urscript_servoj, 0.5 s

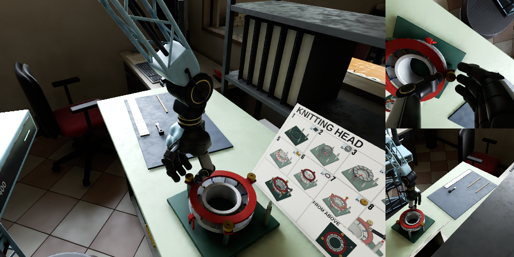R joints 27 33 28 121 -28 33 -108, 609 -32 125, 0 0 -100, -64 77 0, 30, tips 0 -28 176, 30 25 178, 0 26 178, -30 25 178. Torso joints 579. Base. Camera 476 -516 632, 23 79 -57, 96 -28 0
servoj([0.4650, 0.5722, 0.4916, 2.1062, -0.4902, 0.5767, -1.8897])
rq_move(204)
set_thumb([0.000, -0.028, 0.176])
set_index([0.030, 0.025, 0.178])
set_middle([0.000, 0.026, 0.178])
set_ring([-0.030, 0.025, 0.178])
set_torso([0.579])
set_base([0.000, 0.000, 0.0000])

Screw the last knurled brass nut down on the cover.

servoj([0.6263, 0.6434, 0.6983, 2.1031, -0.6939, 0.6410, -2.5597])
rq_move(203)
set_index([0.030, 0.026, 0.178])
set_ring([-0.030, 0.024, 0.178])
set_base([0.000, 0.000, 0.0001])
